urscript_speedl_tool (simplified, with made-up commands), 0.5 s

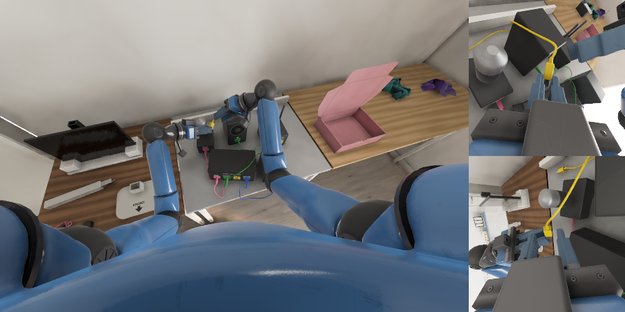R -61 500 471, -74 66 10, 66 69 29, 34. L -118 545 443, 70 51 49, 71 -43 -56, 13. Base. Camera 781, 0 87 49, 100 0 0

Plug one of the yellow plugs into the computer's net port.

right: speedl(in_tool([-0.004, 0.001, 0.070, -0.01, 0.00, 0.07]), a=5)
right: rq_move(163)
left: speedl(in_tool([0.000, 0.000, 0.000, 0.00, 0.00, 0.00]), a=5)
left: rq_move(255)
set_base([0.000, 0.000, 0.000])
